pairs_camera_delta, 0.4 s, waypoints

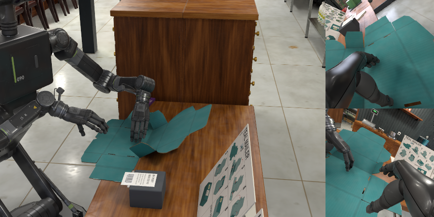R -271 86 1708, 40 75 53, 91 -25 -34, 93, tips 16 -7 124, 21 102 126, 4 101 125, -13 102 122, -28 99 105. L -122 109 1898, -11 91 40, 5 -40 92, 96, tips 15 9 123, 21 -104 124, 4 -105 125, -12 -105 122, -28 -103 103. Base. Camera 929, 0 -90 -43

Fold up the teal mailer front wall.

R: position x=-36 y=+18 z=+84 rotation rx=-12.8 ry=+6.1 rz=-10.3 grip=-4 thumb thumb_x=+0 thumb_y=+3 thumb_z=+0 index index_x=+0 index_y=-3 index_z=+0 middle middle_x=+0 middle_y=-1 middle_z=+0 ring ring_x=+0 ring_y=-2 ring_z=+0 little little_x=+0 little_y=+1 little_z=+0 | L: position x=-2 y=+11 z=+7 rotation rx=+2.2 ry=-0.7 rz=+0.7 thumb thumb_x=+1 thumb_y=-3 thumb_z=+1 index index_x=+0 index_y=-1 index_z=+0 middle middle_x=-3 middle_y=-5 middle_z=+0 little little_x=+0 little_y=+0 little_z=+0 | base forward=+0 left=+0 turn_left=+0.0
